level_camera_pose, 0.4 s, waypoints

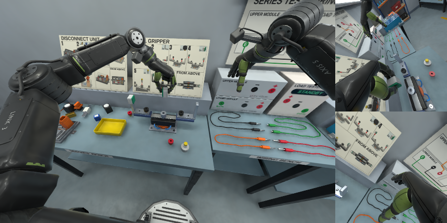R 275 230 414, 0 100 0, 15 0 99, 96, tips 15 -12 123, 21 106 124, 4 106 125, -13 107 122, -28 104 102. L -12 289 441, 0 100 -1, -100 0 -5, 20, tips 15 -29 124, 24 -63 126, 6 -64 125, -10 -43 56, -22 -41 51. Base. Camera 532, 0 70 72, 100 0 0
R569557353500600500515500599096t500500500i500500500m500500500r500500500l500500500 L497572360500600499400500495020t500500500i500500500m500500500r500500500l500500500 B500500500

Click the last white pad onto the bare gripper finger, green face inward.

L529575354501600499400501506005t504469488i497518494m499515493
